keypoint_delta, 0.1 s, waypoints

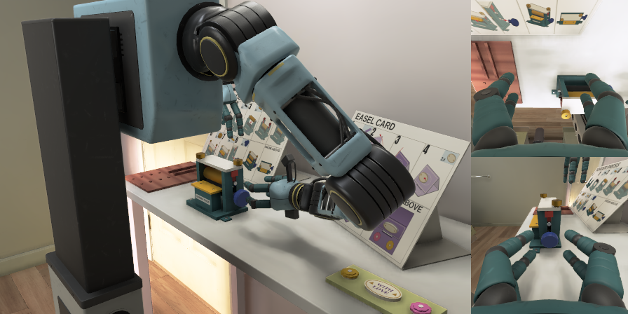R 46 383 1059, -58 15 80, 81 0 59, 45, tips 18 -30 131, 19 30 131, -19 31 131, -19 -31 131. L -46 293 1337, 0 100 0, 59 0 -81, 105, tips 19 61 131, 19 -60 131, -19 -61 131, -19 61 131. Base. Camera 479, -1 27 96, 100 3 0

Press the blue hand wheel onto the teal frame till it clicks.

R503494498503499500495498496t501500499i500501499m500500500r500500500 L500500500503500497498500504t500500500i500500500m500500500r500500500 B500500500
